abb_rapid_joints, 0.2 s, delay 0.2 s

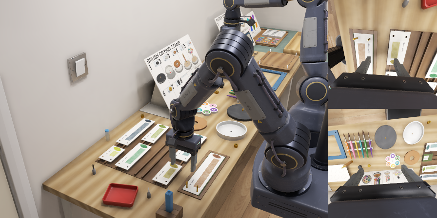R joints -15 13 -25 85 -15 81 -7, 441 -335 270, 0 0 -100, 0 100 0, 110. L joints 6 26 7 120 -38 40 -60, 383 216 48, 0 0 -100, 100 -2 0, 67. Torso joints 481. Camera -49 1055 790, 45 -75 -48, -86 -51 -2
T_ROB_R: MoveAbsJ [-14.9,13.1,-25.0,84.5,-14.6,80.6,-7.3], vmax, fine, tool0;
T_ROB_R: g_MoveTo 110.0;
T_ROB_L: MoveAbsJ [5.7,26.2,7.1,120.2,-37.7,40.3,-59.7], vmax, fine, tool0;
T_ROB_L: g_MoveTo 67.0;
Set_torso [481.3];

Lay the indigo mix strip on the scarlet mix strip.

T_ROB_R: MoveAbsJ [-15.0,13.0,-25.0,84.6,-14.6,80.6,-7.3], vmax, fine, tool0;
T_ROB_L: MoveAbsJ [2.6,38.4,9.0,99.9,-34.9,49.2,-61.4], vmax, fine, tool0;
